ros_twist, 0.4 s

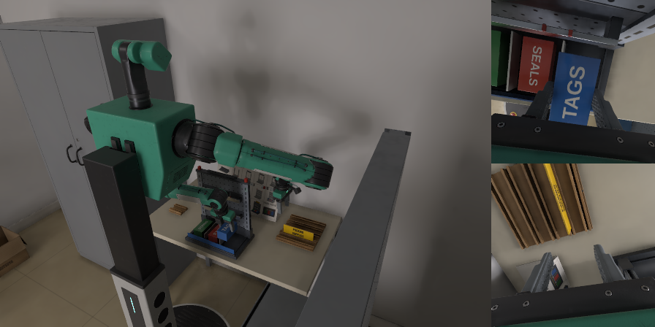R 512 -351 186, 5 -2 -100, -99 12 -5, 59. L 312 -141 132, 26 2 -97, 0 -100 -2, 54. Base. Camera -706 -856 1149, 76 44 -48, 49 -87 -4

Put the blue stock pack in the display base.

right_twist: {linear: {x: 0.000, y: 0.000, z: 0.000}, angular: {x: 0.00, y: 0.00, z: 0.00}}
right_gripper: {position: 0.059}
left_twist: {linear: {x: 0.005, y: -0.001, z: -0.015}, angular: {x: 0.00, y: -0.01, z: 0.00}}
left_gripper: {position: 0.052}
cmd_vel: {linear: {x: 0.000, y: 0.000}, angular: {z: 0.000}}
